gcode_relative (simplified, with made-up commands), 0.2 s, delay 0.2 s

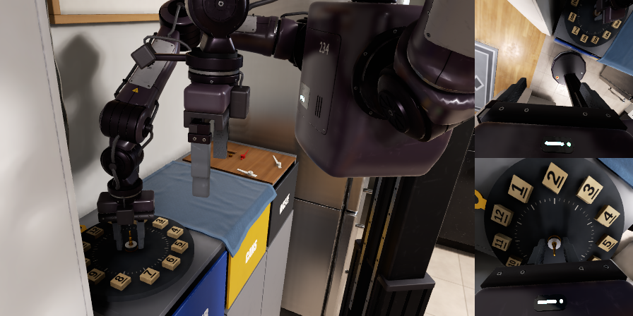R 487 -64 51, 0 0 -100, -100 -4 0, 34. L 329 160 342, 0 0 -100, -28 -96 0, 110. Base. Camera 365 605 553, -14 -90 -40, -99 14 5

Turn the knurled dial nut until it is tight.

T1 G91 G1 X-0.1 Y0.5 Z0.3 A0.0 B0.0 C0.0 S12.7
